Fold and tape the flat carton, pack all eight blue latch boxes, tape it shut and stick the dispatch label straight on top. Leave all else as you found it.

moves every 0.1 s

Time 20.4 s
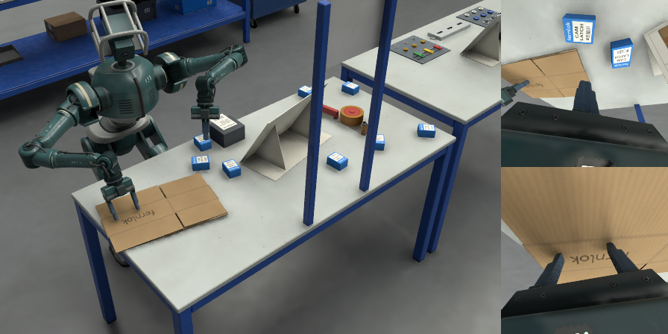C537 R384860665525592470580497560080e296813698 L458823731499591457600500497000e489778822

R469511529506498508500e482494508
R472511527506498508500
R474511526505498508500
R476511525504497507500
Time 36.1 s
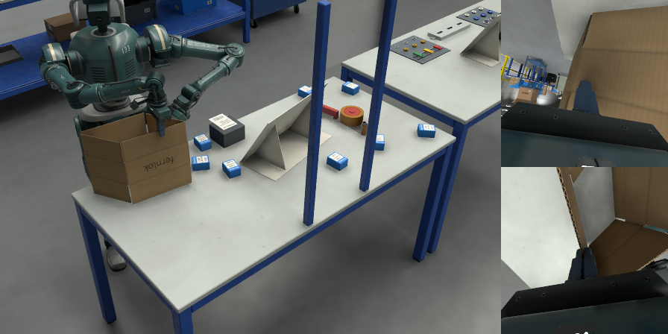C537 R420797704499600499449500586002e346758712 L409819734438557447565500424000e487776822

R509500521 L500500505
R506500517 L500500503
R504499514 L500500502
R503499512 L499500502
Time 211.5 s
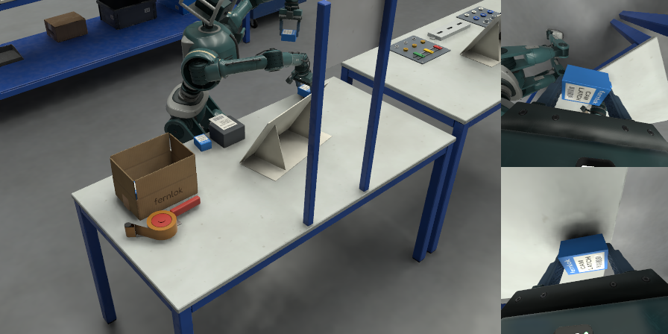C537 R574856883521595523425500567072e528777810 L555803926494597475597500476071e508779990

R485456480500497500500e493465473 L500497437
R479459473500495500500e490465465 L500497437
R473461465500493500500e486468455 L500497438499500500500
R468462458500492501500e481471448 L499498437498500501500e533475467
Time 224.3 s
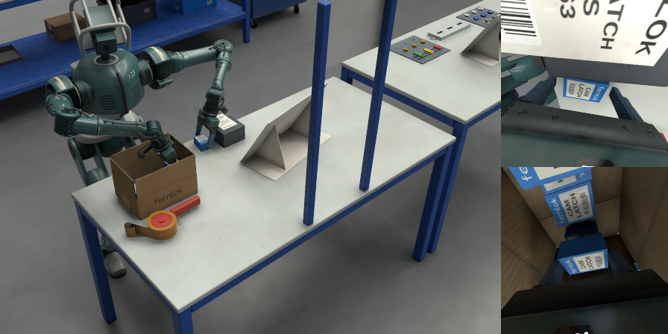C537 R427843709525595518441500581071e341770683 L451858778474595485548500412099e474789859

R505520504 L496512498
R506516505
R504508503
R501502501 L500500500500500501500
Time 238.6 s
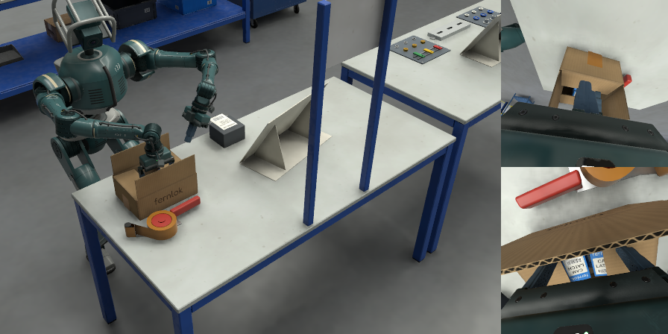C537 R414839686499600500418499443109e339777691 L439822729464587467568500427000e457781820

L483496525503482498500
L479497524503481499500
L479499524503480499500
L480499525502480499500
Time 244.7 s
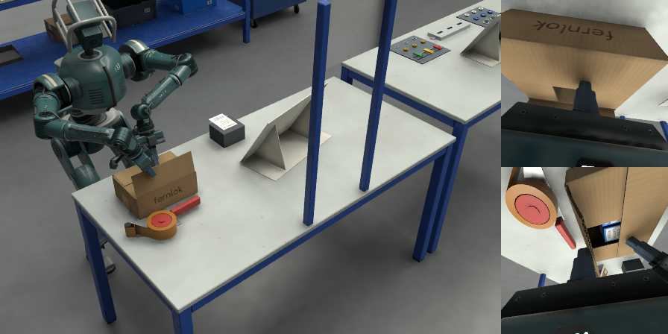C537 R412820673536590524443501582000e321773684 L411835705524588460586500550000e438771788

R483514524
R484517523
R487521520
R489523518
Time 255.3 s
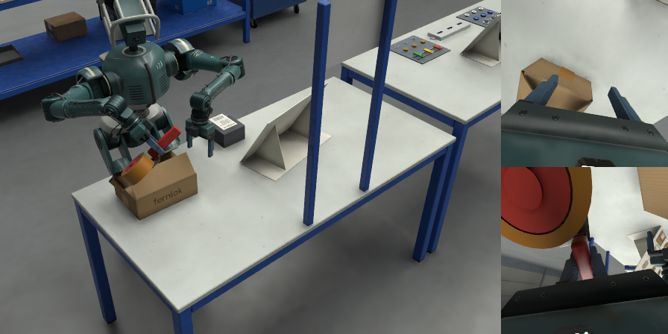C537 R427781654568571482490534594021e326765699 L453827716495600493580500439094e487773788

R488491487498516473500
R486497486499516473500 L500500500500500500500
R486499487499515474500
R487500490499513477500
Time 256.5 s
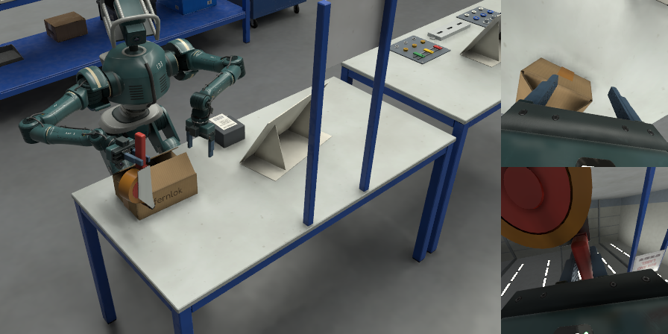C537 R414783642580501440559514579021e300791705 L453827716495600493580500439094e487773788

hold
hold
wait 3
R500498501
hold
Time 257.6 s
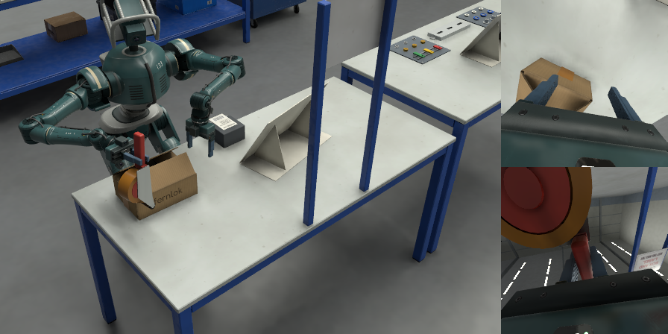C537 R413782642580500440560513579021e300791705 L453827716495600493580500439094e487773788

R500491500e501494500 L500492500e500492500
R500482501e500485500 L500483500e500483500
R500475501e500478500 L500476501e500477500
R500472501e500475500 L500473501e500476500
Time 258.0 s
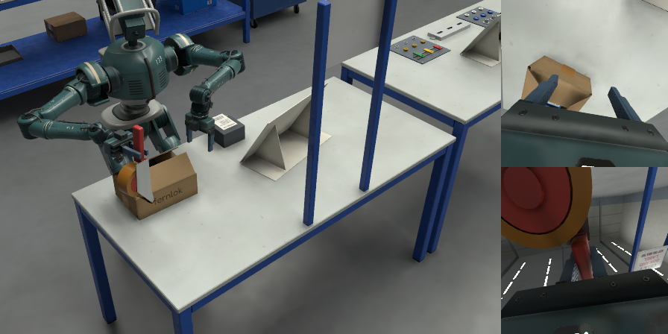C537 R413774642580500440560513579021e300786705 L453819716495600493580500439094e487767788

R500473500e500475500 L500474500e500476500
R500475500e500476500 L500476500e500477500
R500477500e500478500 L500478500e500478500
R500482500e500481500 L500483500e500480500
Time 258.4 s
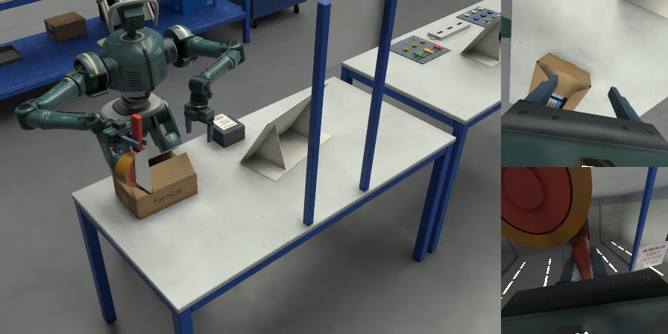C537 R413764642580500440560513579021e301776705 L453808716495600493580500439094e487757788

R500490501e499488500 L500491500e500487500
hold
hold
hold
L500499501
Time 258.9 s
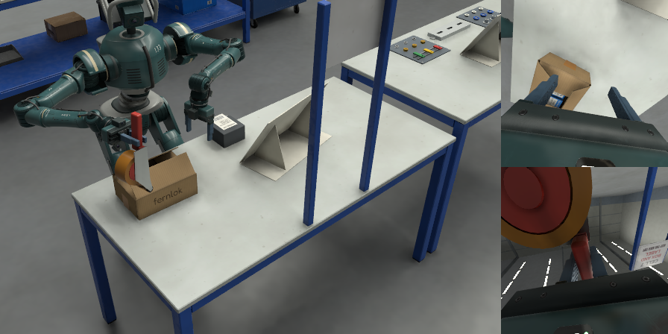C537 R413763642580500440560513579021e300773705 L453807716495600493580500439094e487754788

hold
B498502495
B494509482
B490518466
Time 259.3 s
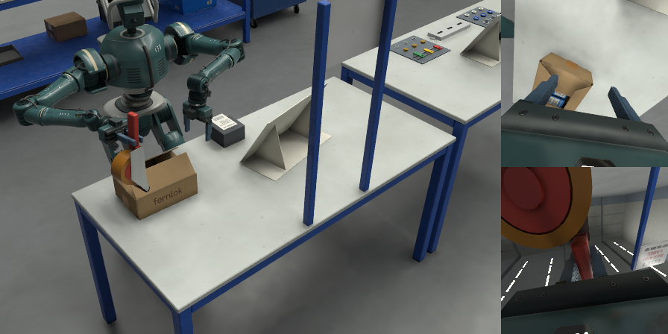C537 R408763643578500437562513577021e299773708 L451807715495600493578500437094e487754787

B486526452
B484530443
B483532439
B483532439
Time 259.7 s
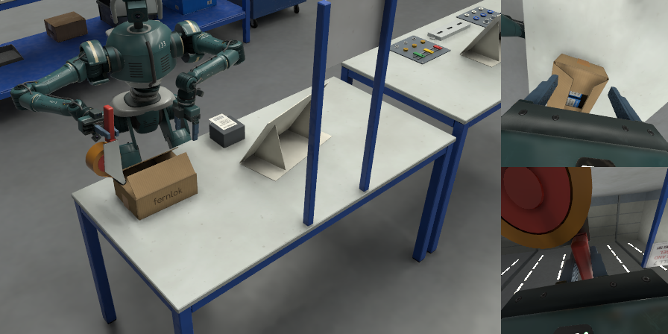C537 R385763654566500425575513565021e289773735 L439807718494600494566500425094e487754783

B484529445
B487524455
B491516469
B496507485
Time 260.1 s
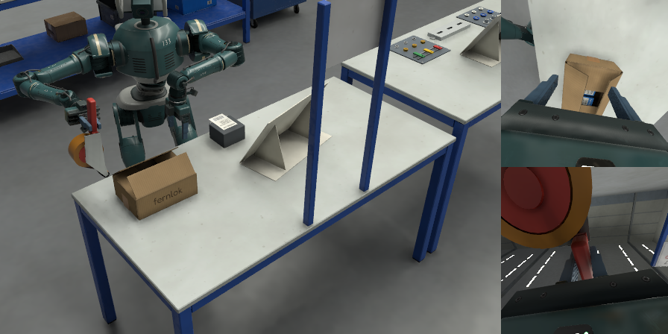C537 R371763664556500417582514556021e284773758 L432807721493600495556500417094e487754779

hold
hold
hold
hold
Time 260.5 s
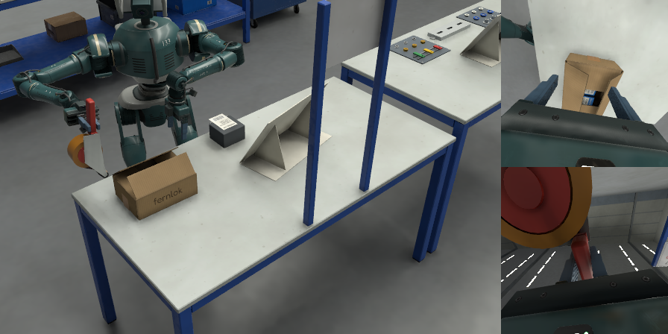C537 R370763663557500418582513556021e283773759 L432807721493600495556500417094e486754778

hold
hold
R502506500499499500500 L494503491495500506500
R504514499498499500500 L487506481491499513500
R505518499498499499500 L485508476489499516500
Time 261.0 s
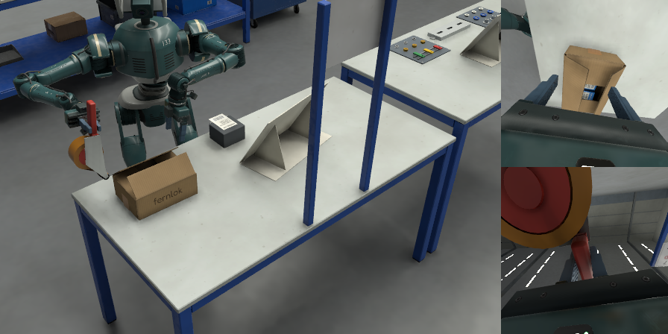C537 R371766663557499418581514557021e284775759 L429808717484598489557500418094e488757779

R504517499498499499500 L485508476488499516500
R504517499498499499500 L484507477488499516500
R504517499498499499500 L484507478489499516500
R505519500498499499500 L487509479489499515500
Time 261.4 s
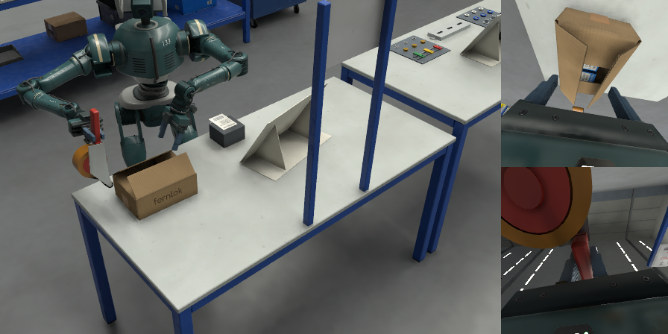C537 R373774663558496419581514557021e285783758 L422812707462589473558500418094e491766779

R506522501498499500500e503514501 L488511482490499513500e504519502
R507528503e506525503 L492519489494499508500
R507534505e508534506 L497526495497499504486
R506534505500500500500e508532507 L499528499
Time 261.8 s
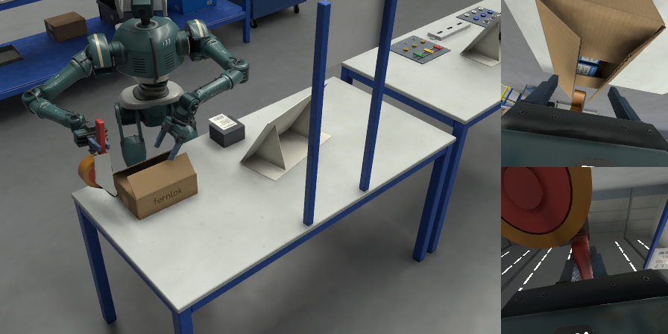C537 R376786664559494420580514558021e288794760 L419820702452580465559500419089e492774780

R506525504e507524506 L500525500
R505519504 L500523501
R504516503 L500522501500500500485
R504512503 L500520501
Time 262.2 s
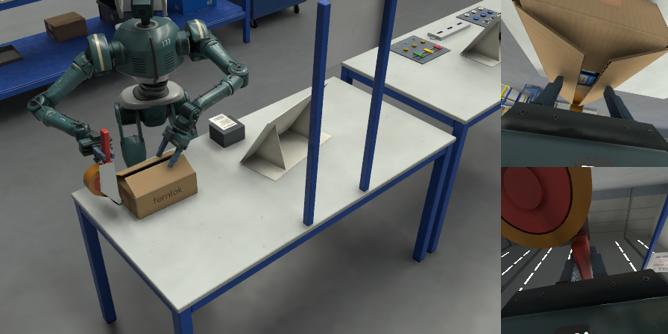C537 R378795665559494420580514558021e291802762 L419829701451579464559500419072e491779780

R505509504 L500519501
R506505504 L500517501
R508504505 L500517501
R510502506 L500513501
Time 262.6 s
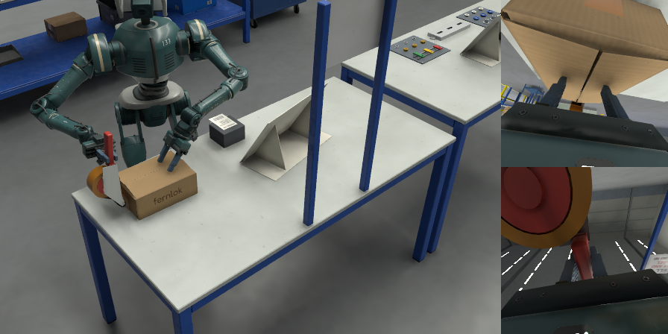C537 R380799667559494419580514558021e292806763 L419834701451579463559499419065e491782781

R511501507
R511500508
R510499508
R508499506 L500506501
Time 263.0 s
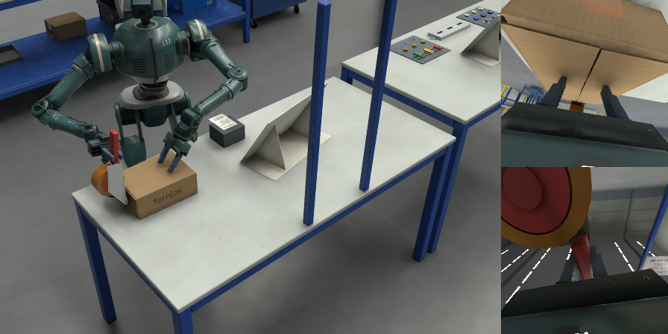C537 R384799670559494419580517557021e294807762 L419835701451579463559499419065e491783781

hold
hold
hold
R505494503501499498500
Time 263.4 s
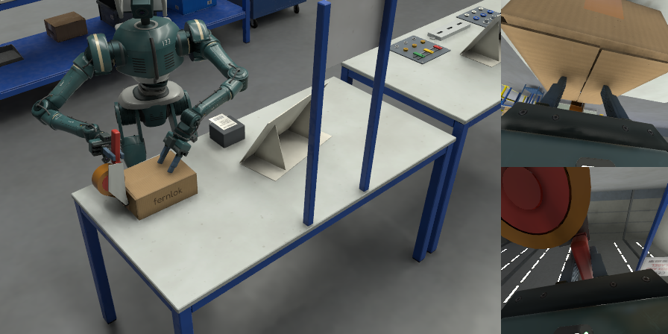C537 R384799670559494419580518557021e294807762 L419835701451579463559499419065e491783781

R508489505501499499500
R509486506500499500500
R510486507499499501500
R515486510497499503500
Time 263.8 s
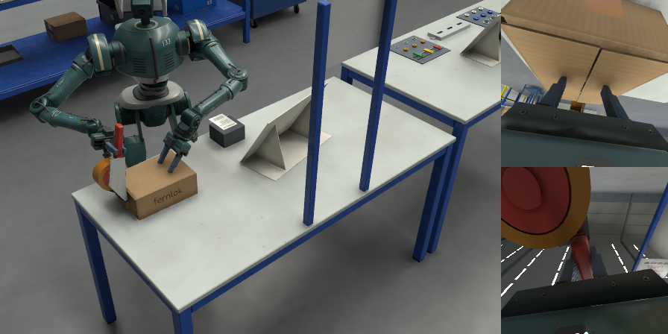C537 R387794672559494419579525556021e293803760 L419835701451579463559499419065e491783781

R519487514495499506500
R523490517494499508500e504490490
R525492518493498509500
R527494519493498510500
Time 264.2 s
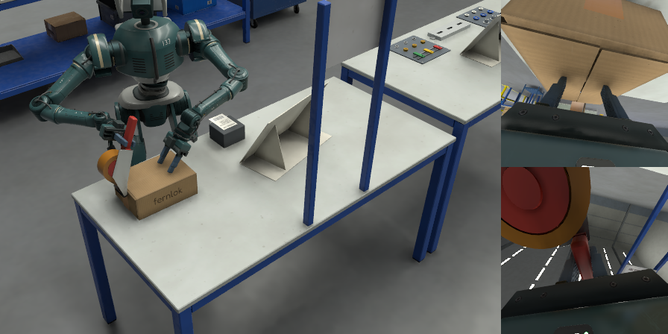C537 R396790678560494420573544551021e295798756 L419835701451579463559499419065e491783781

R527497519493498510500
R528499520493498510500
R527502519493499509500
R525505518494500508500
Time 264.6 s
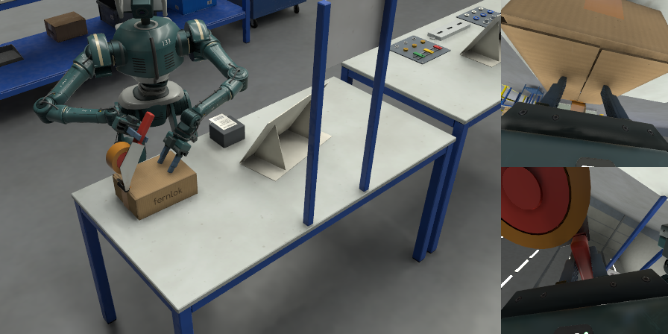C537 R407790686561495421564563545021e300798752 L419835701451579463559499419065e491783781

R525505518495499506500
R525508518497499504500e517507493
R522508515497499504500
R514505509
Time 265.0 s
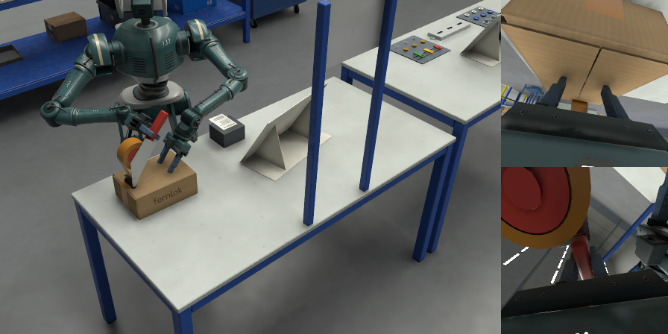C537 R416792693562495422558571541021e307801748 L419835701451579463559500419065e490783781

R505502503
R501501500
hold
L503502502
L515490512
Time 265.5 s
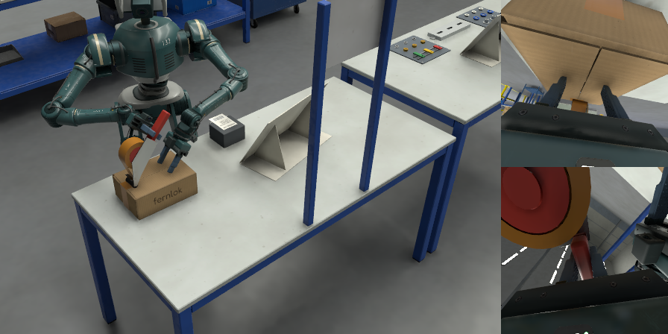C537 R417792694562496422557571542021e308801748 L419835702451579464559500419065e491783781

L529476521
L534462524e534479523
L530459523500501500500e530477523
L524455518499501502500e525479522
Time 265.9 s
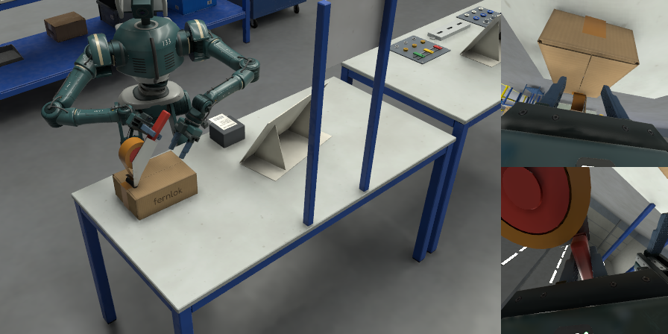C537 R417792693562495422557571542021e308801748 L431822711451579464559499419065e504776790

R501501500501500499500 L518450514498501503500e520481520
R508505506499500501500 L514446511497500504500e516481517
R516508512498500502500 L512444509497500505500e513482516
R521509515498500502500 L511444508497500505500e509483512
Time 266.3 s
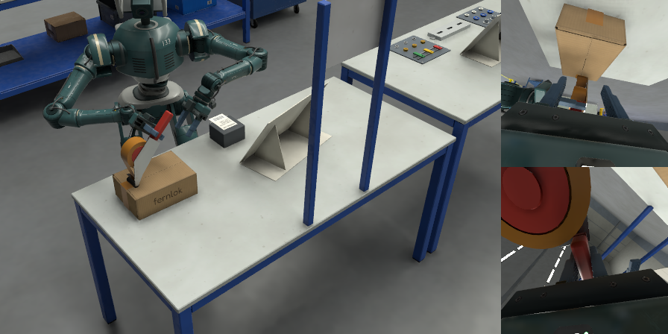C537 R420794696562495422555574539021e311802747 L438800716447575460559500419065e511768797

R522509515499500502500 L510444507497501505500e508484512
R522509516499500501500 L510445508497501505500e506484510
R522507516500500500500 L511445508496500505500e506485511
R523507516501499500500 L511445508496500505500e504484509
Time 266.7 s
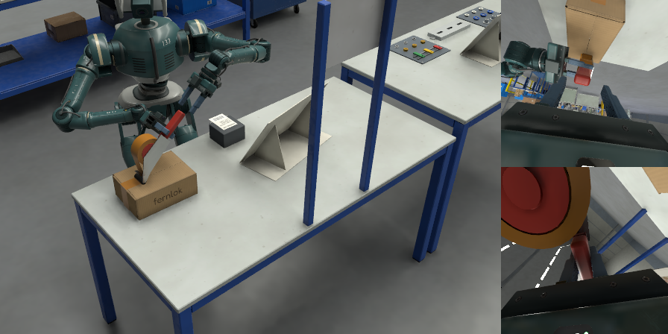C537 R429796702562495422550579535021e319806745 L442776719441568457559500419065e515761802

R522507516501499500500 L508452505498500504500
R522507516500499500500 L493484494502497499500
R522507516500500500500 L477520482506495494500
R522507515501500500500e524508500 L470539476509494491500
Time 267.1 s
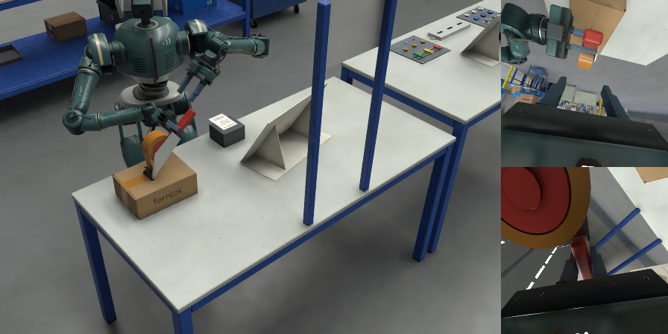C537 R438798709562496422546582533021e329809745 L440768717443570456562501421065e511756799

R522507515501500500500e524507501 L470541476509494491500
R522507516501499500500e523507502 L470540477509493491500
R522507517500499500500e523508504 L470540477508493491500
R522507516500500500500e524508505 L469540477509494490500
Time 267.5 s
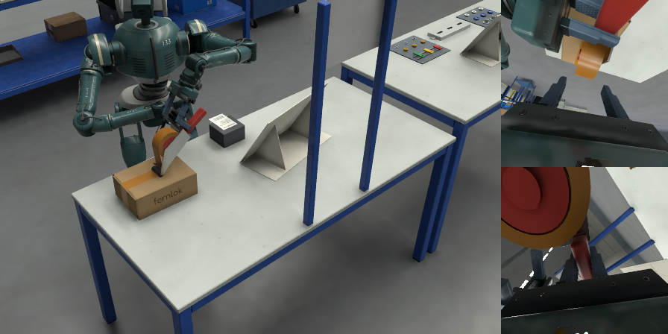C537 R447801716563497422542586530021e339811745 L427785708457582462569502428065e497755785

R522507516501500499500e524508506 L470540478509494490500
R522507516501499500500e523507506 L471539478508493491500
R522508516501499500500e523506506 L472541479508494491500
R522508516500500500500e524506507 L476543483507495493500
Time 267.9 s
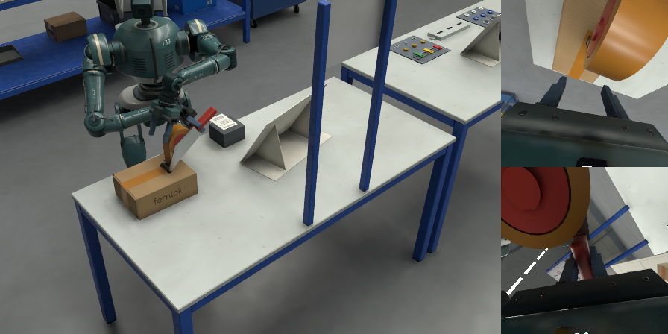C537 R457803722563497422538588527021e349813746 L415802698472591470575501434065e476757774

R522508516500500500500e523506508 L482546487505496495500
R523509517500499500500e523505509 L491550492502498497500
R522509516501499500500 L496552497
R522509516501499500500 L499547499500499500500
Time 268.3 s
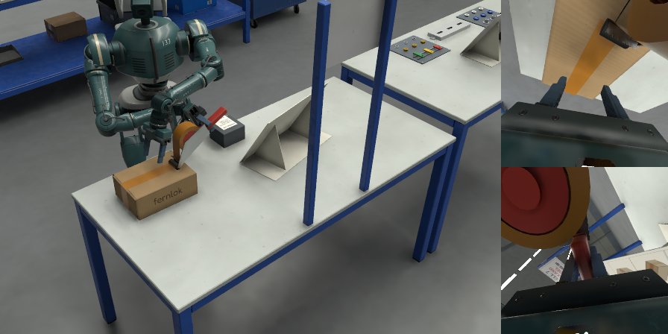C537 R466806729563497422533591523022e359814749 L409822695478594473577500437065e466766770

R522509515500500500500 L500540500
R520508514500500500500 L500532500500500500500e497513500
R518507513501499500500 L501524500e498510500
R515504511501499500500 L500513500e499506500
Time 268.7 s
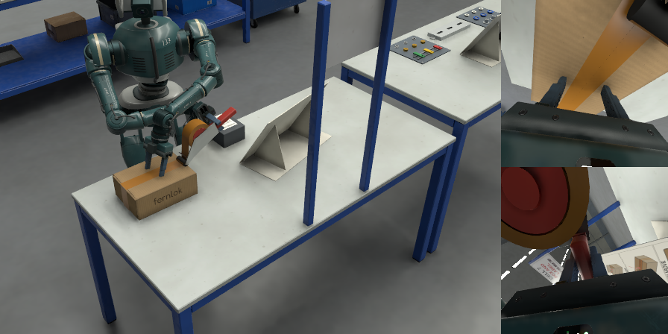C537 R474809735563497422529594520022e368815753 L409836695478594473578500437065e465773770

R513503509500499500500
R511502506500500500500
R510502506
R510503507498500502500e510497505
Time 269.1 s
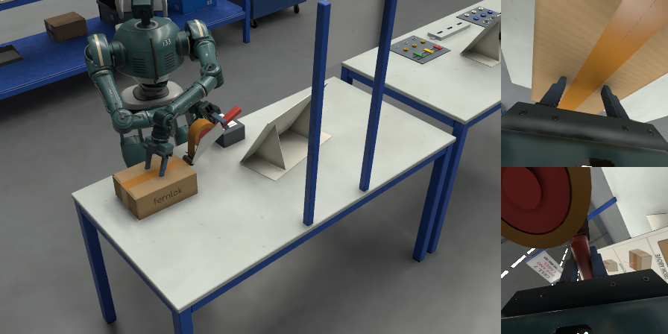C537 R479810739563498423529593521021e373816756 L409836695478594473578500437065e465773770

R509506506e509497505
R504507502
R499507499
R496505496
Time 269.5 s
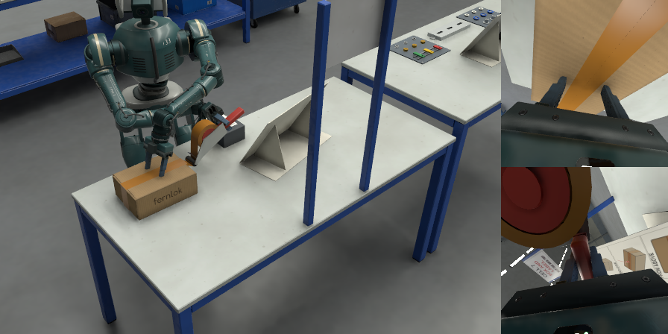C537 R481813740563498423528594520021e375816757 L409836695478594473578500437065e465773770

R495503495
R494502494
R494501494
R496500496
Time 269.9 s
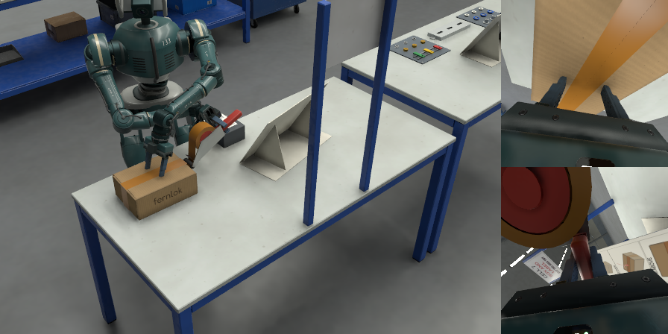C537 R479814739563498423528594520021e372816756 L409836695478594473578500437065e465773770

hold
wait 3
R500500498
R500501497
hold
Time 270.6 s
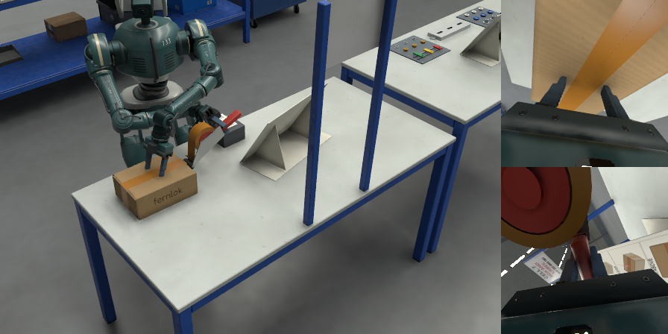C537 R479814738563498423528594520021e372816756 L409836695478594473578500437065e465773770

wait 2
R498500497
R496500496
R496500495499500502500
hold
